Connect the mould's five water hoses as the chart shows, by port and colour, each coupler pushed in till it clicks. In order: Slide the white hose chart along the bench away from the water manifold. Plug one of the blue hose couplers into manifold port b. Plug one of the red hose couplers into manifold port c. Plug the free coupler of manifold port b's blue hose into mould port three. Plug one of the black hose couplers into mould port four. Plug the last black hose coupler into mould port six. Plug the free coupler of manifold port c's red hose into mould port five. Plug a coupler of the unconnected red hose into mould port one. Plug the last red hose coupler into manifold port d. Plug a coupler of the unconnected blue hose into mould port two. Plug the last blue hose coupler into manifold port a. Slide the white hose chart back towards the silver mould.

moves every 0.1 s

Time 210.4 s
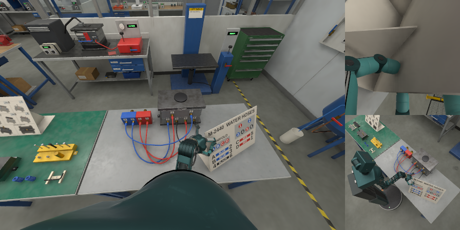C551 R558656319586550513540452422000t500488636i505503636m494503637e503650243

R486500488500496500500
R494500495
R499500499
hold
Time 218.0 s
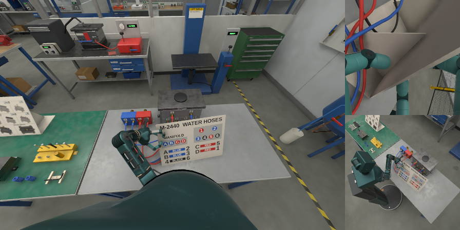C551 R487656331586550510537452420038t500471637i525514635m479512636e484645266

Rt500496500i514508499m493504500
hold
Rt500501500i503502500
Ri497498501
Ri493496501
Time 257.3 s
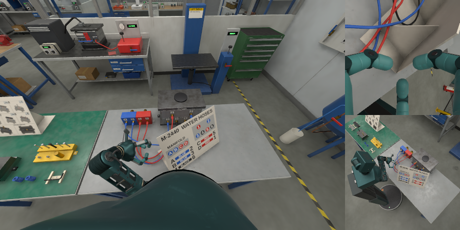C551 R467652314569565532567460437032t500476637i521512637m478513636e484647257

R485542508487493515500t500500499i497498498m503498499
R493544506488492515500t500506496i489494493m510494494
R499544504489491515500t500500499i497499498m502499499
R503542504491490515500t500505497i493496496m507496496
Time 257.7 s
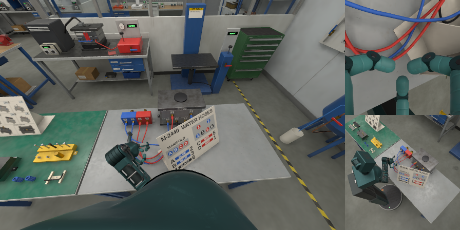C551 R462668316552581526580464451020t500480634i514508633m484509633e491649255

R505539504492491515500t500498502i506503503m496502503
R506534503492492515500i505503503
R506527502493493513500
R505518501496495509500
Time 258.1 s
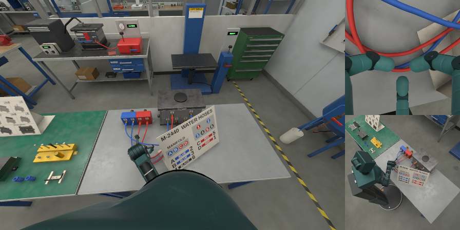C551 R463684317531593520591477466024t500479636i517510635m482510635e499650250

R503511501498497506500i501501501
R501505501499498503500
hold
R500500500
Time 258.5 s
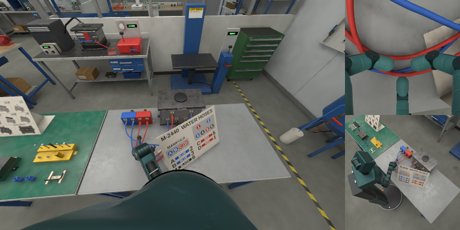C551 R464689318523596519594483471027t500478636i519511636m481511636e501650248

hold
R502501500
R507507503
R513514505
R512519505
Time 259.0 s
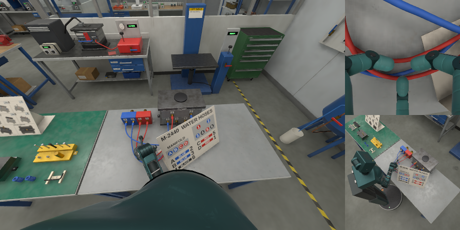C551 R466691319523596519594483471027t500478636i519511636m481511636e502650247

R508520503
R505517502
R502513501500500500500t500503500i498499500m502499500
R501508500t500505500i496498500m504498500
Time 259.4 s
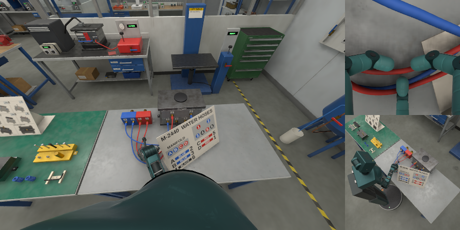C551 R469698320523596518594483471026t500479636i518511636m482511636e503650246

R501507500i496498500m503498501
R500507500t500504500i496498500
R500507500t500503500i496497500m502499501
Rt500504500i496497500m502499501
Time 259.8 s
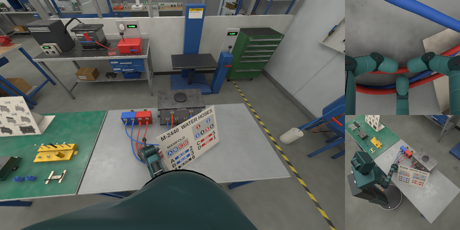C551 R469699320523596518594483471016t500484636i514508637m484509635e502650247

R500507500t500504500i496497500m502499501
R500507500t500504501i495497500m498501502
R500507500t500504501i495497500
Rt500504500i495497500
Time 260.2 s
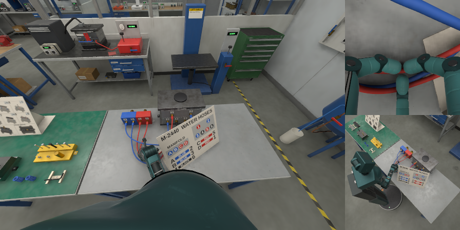C551 R469699319523596517594483471009t500489637i509505637m485509635e502650247

Rt500505499i495497499
R497504501t500505499i495497499
R495501503t500505500i494497499
R492494506501501499500t500506499
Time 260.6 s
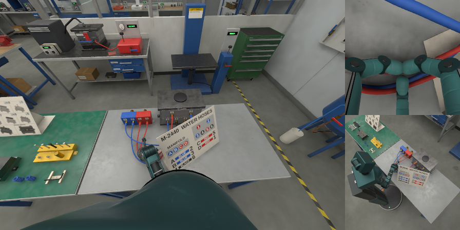C551 R468699320523596517594483471006t500493638i506504639m483510636e502650247

R490488508501501497500t500507499i494497498
R492490506t500504497i494496495m503498499
Rt500507494i490494491m507496496
Rt500510492i486492488m510494494
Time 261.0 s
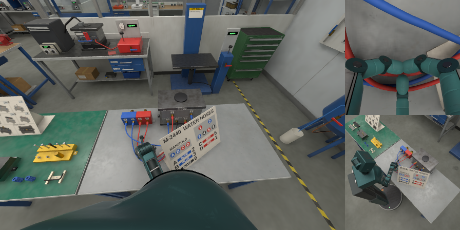C551 R466695321526595518593480470003t500494639i506504640m485508636e501650250

Rt500510492
Rt500507494i491495491m502499499
Rt500503496i496498495m496502502
Rt500502497m496502503
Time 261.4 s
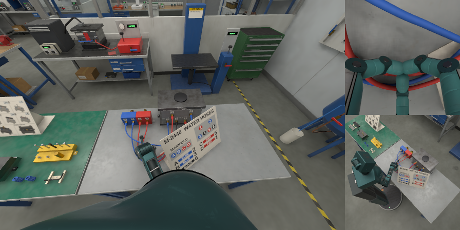C551 R466695321526595518593480470000t500494638i506504638m490506633e500650250

R500501501i496498496
Rt500502498
hold
Rt500502498i497498497
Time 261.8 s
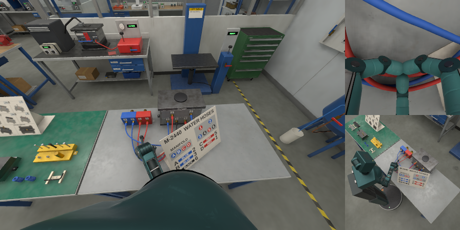C551 R466695322526595518593480470003t500493637i507504638m487508635e500650250

Rt500502498
R500497499500501501500t500499500i500500499m498501501
R500494496499504503500t500487504i511507504m491505505
R501492495498507504500t500474508i525514508m483510510
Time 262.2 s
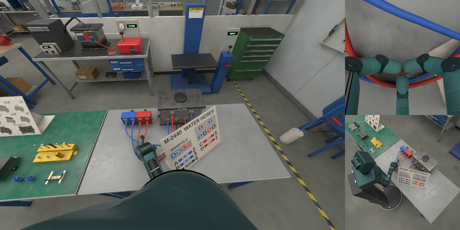C551 R466694321523596516593483467016t500486639i512507640m482510639e501650249

R501492495498507504500t500470507i527516508m482511509
R501493495498507504500
R501495495498507504500t500491501i509505501
R501497495497506504500t500498500
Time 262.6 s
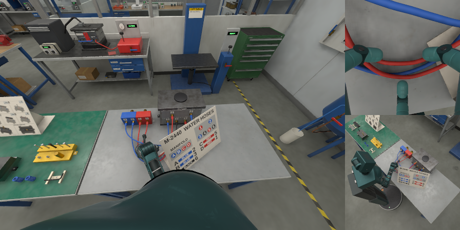C551 R466691318519598511590487457062t500460645i535520646m467519646e501650248

R500498496498506504500
R500500496498506503500t500501500i499500500
R501501496498505503500
R501501496499505503500t500499501
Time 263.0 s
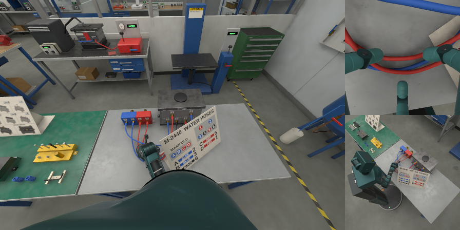C551 R466691317515599507587490451062t500461645i535520646m466519646e502650247

R500502497499505503500t500500501
R500503497499504502500
R501502497499503502500
R501502498499503502500
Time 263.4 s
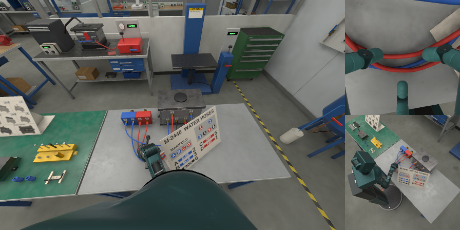C551 R467692315511599504584493446062t500461646i535520646m466519646e503650246

R500501499
R500501499499501501500
R500501499500501501500
hold
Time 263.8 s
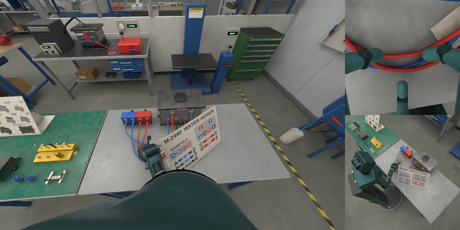C551 R466692315510599504582494444062t500461646i535520646m466519646e503650245

hold
hold
hold
R497502502t500498503i501501503m498501503
R494505503
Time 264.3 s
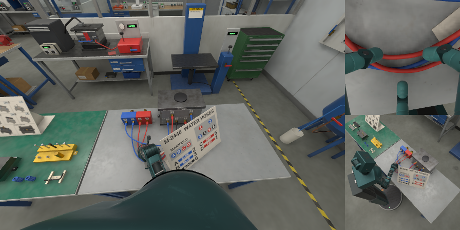C551 R466693315510599504582494444063t500461647i535520647m466520647e503650245

R495508503t500498502
R498510502
R500509501
R500507500t500502497i498499496m502499496
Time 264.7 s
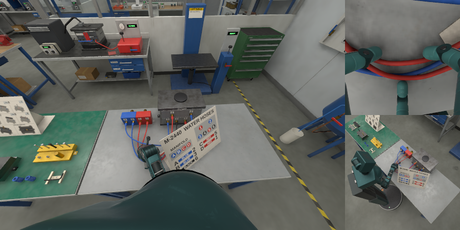C551 R465697316510599504582494444066t500459649i536521649m465520649e503650246

R500505500t500505494i496498493m504498493
R500504500t500504494i496498493m504498493
R500503499t500504494i496498493m504498493
R500503499i496497494m504498494
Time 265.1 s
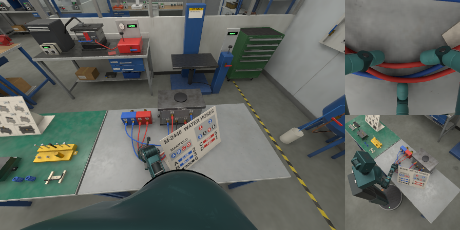C551 R465699316510599504583494444053t500465641i530517640m470517640e503650245

R500504499t500502497i496497496m504498496
R500504499t500502497i496498498m504498498
R500504498t500503497i496498499m504498499
R500504498t500503498i495497500m505497500
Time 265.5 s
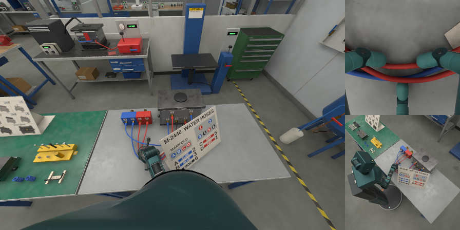C551 R464700315510599504583494444046t500467638i526515637m473515636e503650245

R500504499t500504499i495497500
R500504499i495497500m500500501
R501504498t500503500i495497500
R501504498t500505499i495497499m498501501
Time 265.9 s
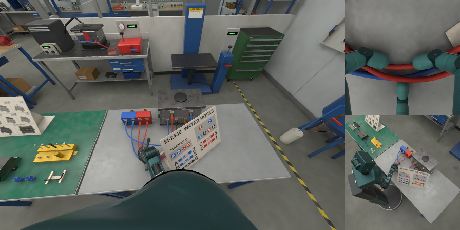C551 R465700315509599504582494444038t500471637i521512637m475514636e504650244

R500504498500500500500t500506499i495497499
R500504497t500505500i495497499
Rt500504500i495497499
Rt500504500i495497500
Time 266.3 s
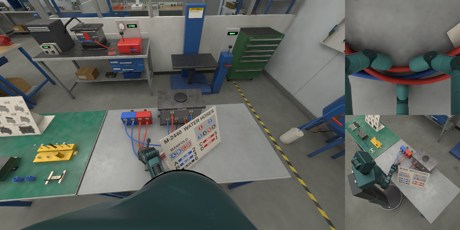C551 R464701314509599504582495444032t500475636i516509637m474515636e504650244

Rt500504500i495497500
Rt500504500i495497500
Rt500504500i500500499
Rt500504500
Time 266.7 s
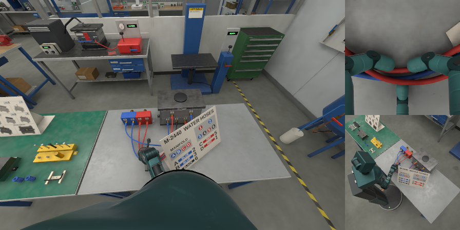C551 R465701314509599504582495444028t500480637i515508637m474515636e504650243

R499499499t500504500
R498494499t500504500
R496488501t500504499
R495485502t500504499
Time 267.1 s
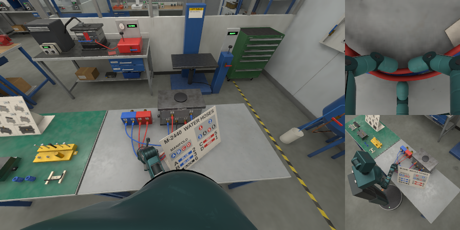C551 R464698314509599504582495444026t500484637i515509636m474515636e504650244

R496489501t500504500
Rt500503500
Rt500503500
Rt500504499
Rt500504499
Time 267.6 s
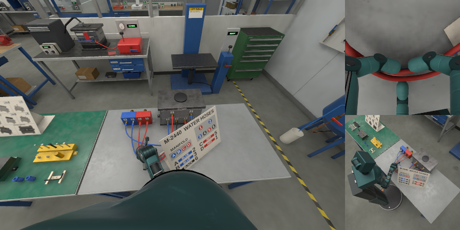C551 R463696314509599504582494444023t500488637i515509636m474515636e503650245

Rt500504500
Rt500504500
Rt500505500
Rt500505499
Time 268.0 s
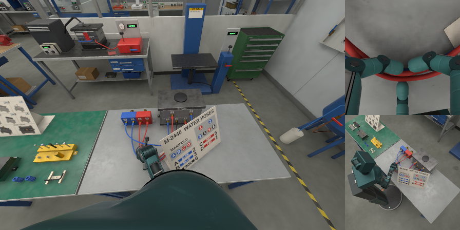C551 R463696314509599504582494444020t500493637i515509636m474515636e503650245

Rt500506499
Rt500501499i499500500m501499500
Rt500504497i495497497m506497498
Rt500504499i498499500m502499500
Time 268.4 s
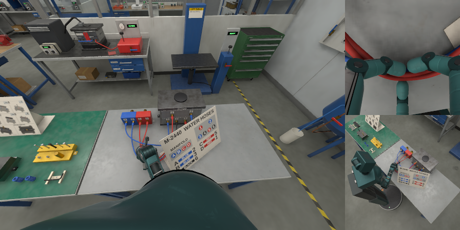C551 R463696315509599504582494444015t500496636i513508635m476514636e503650245

Rt500504500i496498501m504498500
Rt500501500m504498501
Rt500499499i496498501m505497500
Ri495497500m505497499
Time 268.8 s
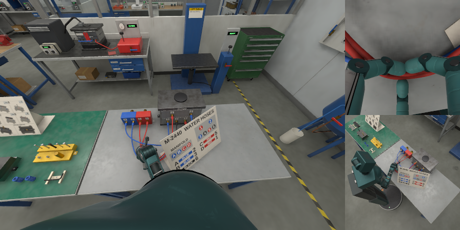C551 R463696314509599504582494444012t500497638i511506637m476514638e503650245

Rm502499499
Rt500501499i495497499
R498497502i494497499
R493492509501499498500
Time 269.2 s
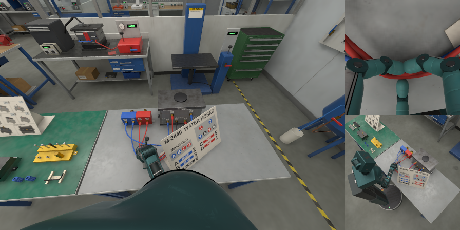C551 R462695315510599504582494444011t500495638i508505639m477513638e503650246

R490486513503499496500i493496498
R491480510504498493500
R494474506504497491500t500503498m502499498
R498469503505497490500t500506495i493496493m506496496
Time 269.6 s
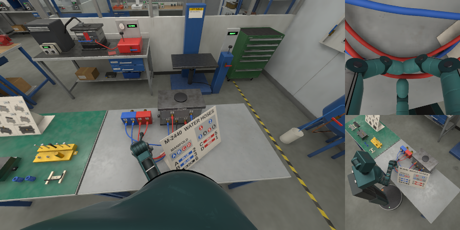C551 R459685319521597510583488446010t500495639i507504640m477513637e498650252

R501466501506497489500t500509493i489494490m510494494
R504465500507496488500t500511492i486492488m512493493
R507464500506496487500
R510463500506497488500
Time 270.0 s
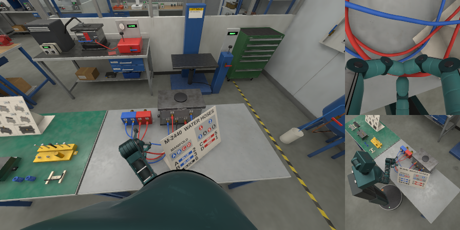C551 R462670320536591521583479449004t500496638i507504638m483510634e493649256

R512463500506497489500
R514467499505497489500m506496497
R513472498504498491500
R512480497503498493500
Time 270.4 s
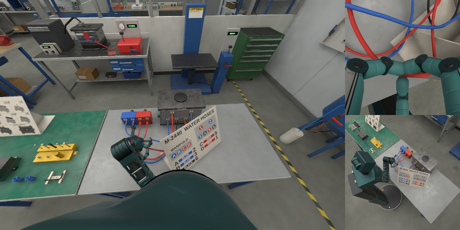C551 R468656319547583529582471450005t500496638i507504639m483510634e489648259

R510488496502499495500m507496496
R507499493
R503508491500500499500
R501513491
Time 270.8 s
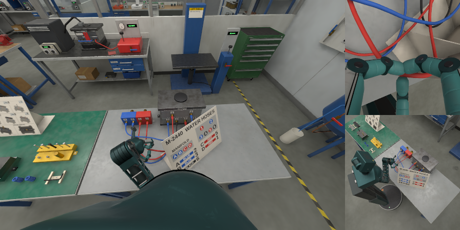C551 R470657316550581531581469450005t500496638i507504639m483510634e491648256

R500512492
R500507495
hold
hold
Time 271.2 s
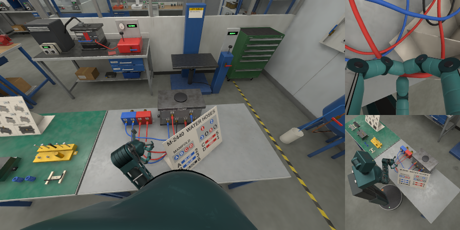C551 R470659315550581531581469450005t500496638i507504639m483510634e493649254

R496510497
R493521495
R490532493t500501495i494497492m503498498
R488539494t500486499i509505497m495503501
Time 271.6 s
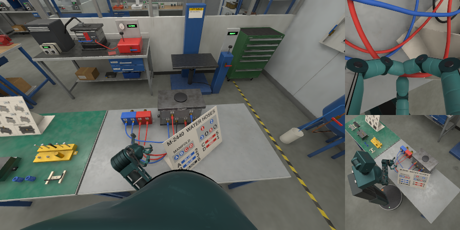C551 R467669314551581531581469450005t500495637i507504637m483510634e495650251

R488541495t500474499i519511498m490506502
R490539497t500476502i519511500m489506502
R493533498t500484501
R495524499t500494501m497502501
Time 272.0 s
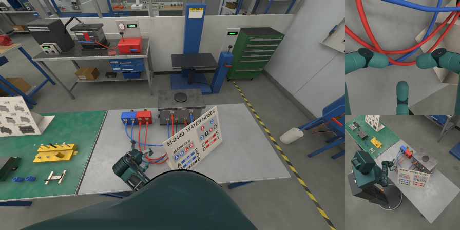C551 R463685312551581531581468450045t500469637i526515636m473516636e499650248

R497515499t500498500
R498509499t500500499
R500503498500500499500
R501498498501501498500
